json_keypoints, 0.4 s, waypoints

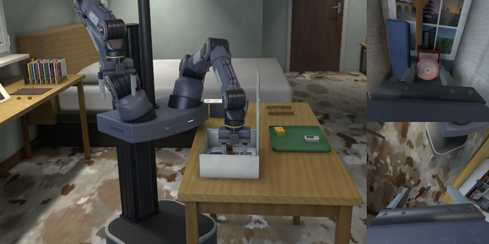R 269 -372 294, 0 0 -100, 30 96 0, 100. L 572 -105 44, 0 0 -100, 78 62 0, 58. Base. Camera 1513 -1222 643, -70 65 -30, 69 72 -4
{"right": {"points": [268.4, -372.0, 413.8, 250.8, -429.6, 293.9, 286.3, -315.0, 293.7]}, "left": {"points": [572.4, -105.5, 164.3, 602.7, -80.9, 44.3, 541.8, -129.6, 44.3]}, "base": [0.0, 0.0, 0.000]}

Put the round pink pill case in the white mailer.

{"right": {"points": [268.5, -371.8, 413.7, 250.9, -429.6, 293.9, 286.4, -314.9, 293.6]}, "left": {"points": [572.6, -105.6, 164.3, 608.7, -76.4, 44.3, 536.1, -134.4, 44.3]}}
